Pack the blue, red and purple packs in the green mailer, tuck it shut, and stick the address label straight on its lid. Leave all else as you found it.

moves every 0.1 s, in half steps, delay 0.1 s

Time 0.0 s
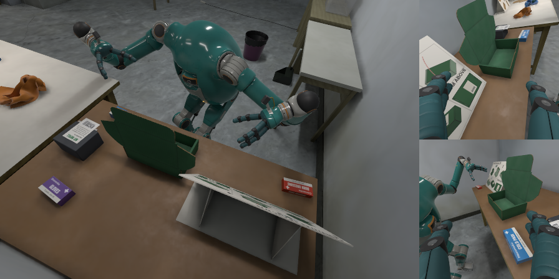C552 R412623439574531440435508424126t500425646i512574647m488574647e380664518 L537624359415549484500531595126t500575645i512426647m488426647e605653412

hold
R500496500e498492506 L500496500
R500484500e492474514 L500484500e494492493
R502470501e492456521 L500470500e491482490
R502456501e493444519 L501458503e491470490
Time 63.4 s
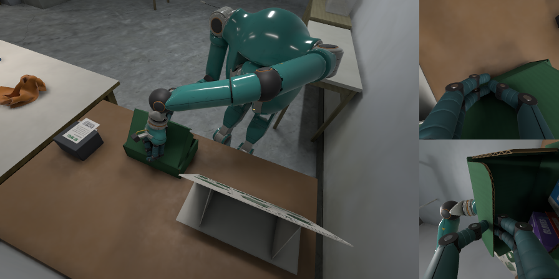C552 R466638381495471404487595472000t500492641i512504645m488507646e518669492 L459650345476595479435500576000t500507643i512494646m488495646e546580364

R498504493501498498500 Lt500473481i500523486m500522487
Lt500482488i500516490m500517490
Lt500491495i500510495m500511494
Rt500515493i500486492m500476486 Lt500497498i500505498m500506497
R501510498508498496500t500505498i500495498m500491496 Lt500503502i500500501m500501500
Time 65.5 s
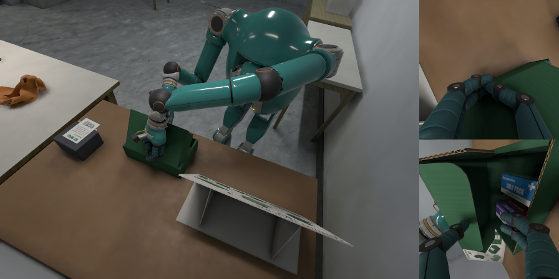C552 R467642382494540408516591538054t500457646i512527647m488528646e499666486 L459650344476595479435500576000t500501640i512497645m488496646e546579364

Rt500511499
Rt500510499
Lt500495498i500505498m500504499
R496502499505502498500t500506500 Lt500482490i500515492m500514493
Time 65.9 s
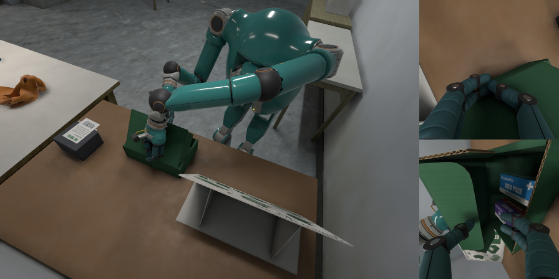C552 R467643382495540409516591539044t500466646i512527647m488528646e499665486 L459650344476595479435500576000t500506642i512494647m488495646e546580364

R499498502508502496500 L500502500t500473482i500524486m500522487
R500496504512502496500t500503500 L499494502t500478484i500520488m500520488
R499496504515502495500t500501500 L506466519t500487491i500513492m500514492
R499498502517504496500 L515438533t500494496i500507496m500508496
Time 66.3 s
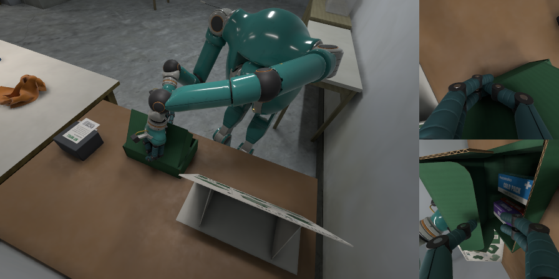C552 R467642382495544410518589543040t500471646i512527647m488528646e497665484 L459650344476595479435500576000t500498639i512500644m488499644e546579364

R499498502517504496500t500499500 L521428542t500500499i500502499m500503499
R501502503515504495500t500498500 L520436544501498498500t500505502i500498502m500498502
R503514510512502496500 L516470536501496498500t500508504i500495503m500495503
R506526519510502495500t500498500 L512506530503494499500t500507503m500496502
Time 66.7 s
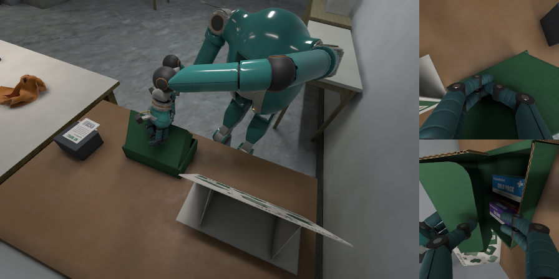C552 R467642383494554416522583551041t500470645i512527647m488528646e493663480 L463635353476595479434500575000t500500639i512498645m488498645e550567361

R507534522t500497500 L510522525
R507538520 L511524521501498498500
R507542515t500496500 L510526519t500496499i500504498m500504498
R506540513t500495501e529510524 L508524518t500483491i500514492m500514492
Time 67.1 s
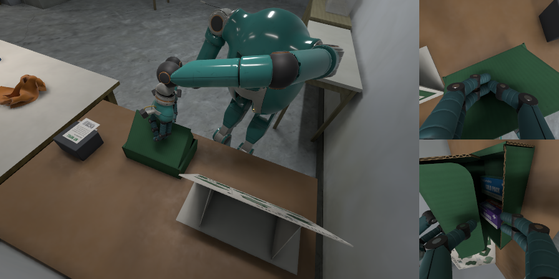C552 R469649388495557418524580555041t500470645i512527647m488528646e496664486 L465637358477595479432500573000t500507642i512495647m488495647e551565361

R504524506t500495501 L506518513t500473483i500523486m500523486
Rt500495501 Lt500477485i500520488m500521487
Rt500495501 Lt500486492i500513493m500515493
R498500499502500501500t500495501 Lt500493496i500508496m500509496
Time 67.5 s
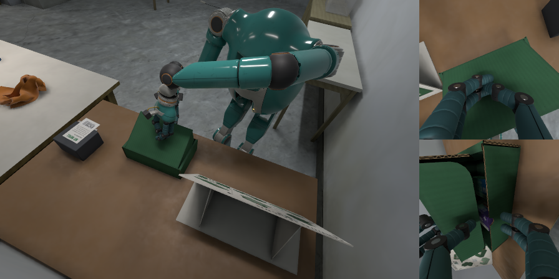C552 R470654390495557418524580555042t500468645i512527647m488528646e500666490 L466640360478595478432501573000t500498639i512500644m488498644e551566361

Rt500494501 Lt500499499i500503499m500504499
R499500497 Lt500505502i500498501m500499501
L499508502t500508503i500495502m500496502
R496506494 L499510502499500502500i500496502
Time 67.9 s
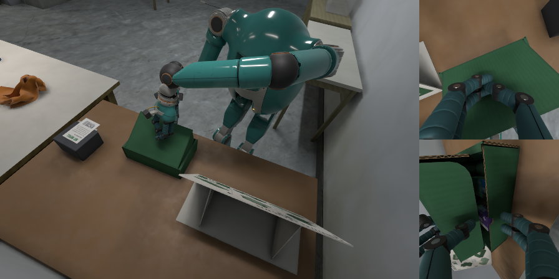C552 R470654390495558419523580556043t500467645i512527647m488528646e500666490 L466640360477595479432500573000t500500639i512498645m488498645e551566361

R492512493500498500500 L501512503499500504500e499494502
R493512495 L501514503497502503500e502494501
R496508499t500495501 L502514505496504505500
R499508502t500495501 L502518505496504505500
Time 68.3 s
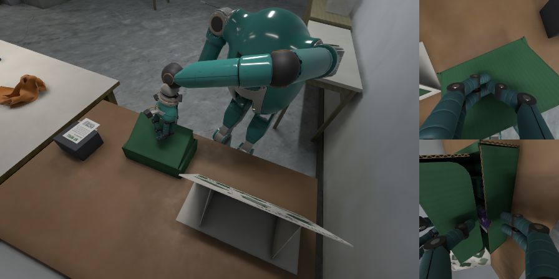C552 R469656389496558419522580556044t500467645i512527647m488528646e500666490 L466640361475594477432500574000t500504641i512495647m488497645e551564361

R499502502 L502516505494506504500
R503500510 L504520508493508506500i500501500
R506496517 L505522510493508508500t500490495i500510495m500506498
R510494525 L508526514492508510500t500479487i500519489m500516492
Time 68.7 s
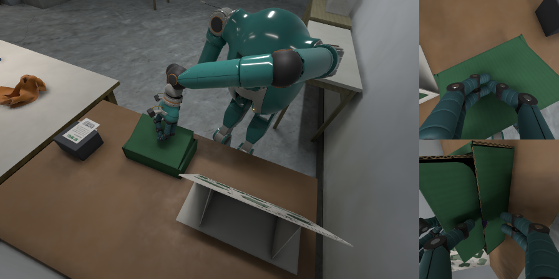C552 R470657391496558419522580556045t500466646i512527647m488528646e501666492 L467642363470592474436500576000t500506642i512494647m488496645e552563360

R510492530 L511528517491510512500t500474481i500523485m500521487
R510488530t500504500 L510528519491512512500t500482488i500517490m500516491
R510484525t500508499 L508530518491512512500t500491494i500510495m500510495
R507488520t500508499 L505530515495508509500t500497498i500505498m500504499
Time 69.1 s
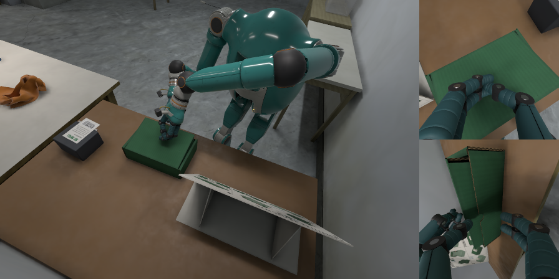C552 R472655397495558419523580556048t500463646i512527647m488528646e502667497 L468647366461587471441500581000t500499638i512500643m488500643e554562359

R504492512 L503526510t500502501i500500501m500499502
R502496505 Lt500508503i500496502m500495503
L500508500i500495502m500494503
Li500496502
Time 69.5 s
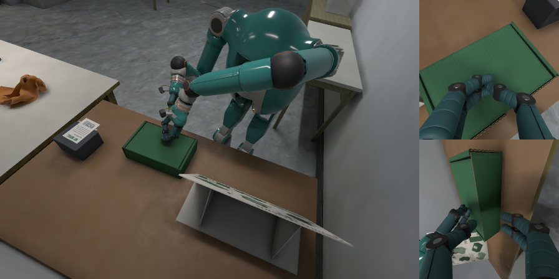C552 R473653400496558419523580556041t500470645i512527647m488528646e503667498 L469651368456585470444500583000t500502639i512498645m488498645e553564359

Lt500505502
R496500500 L501502498
R472500507 L501484496504498501500
R445500511498502499500 L500466494507494503500t500496498i500505497m500499500
